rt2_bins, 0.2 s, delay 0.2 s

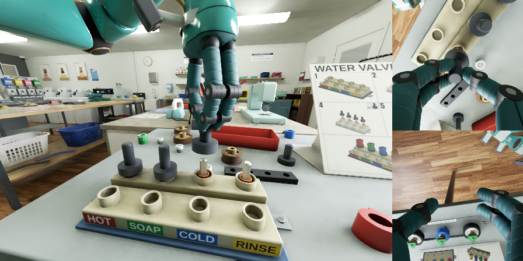R 361 -292 242, 1 0 -100, -52 86 0, 49, tips 0 -34 146, 12 33 147, -12 33 147. L 314 200 149, 0 -1 -100, 30 95 -1, 8, tips 0 13 145, 12 -12 146, -12 -13 147. Base. Camera 172 68 187, 66 70 -28, 73 -68 0

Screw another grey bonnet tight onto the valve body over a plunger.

0 128 128 128 128 128 128 154 128 128 128 128 128 128 128 128 128 128 128 123 128 128 128 255 128 128 128 128 128 128 128 128 128 128 128 128
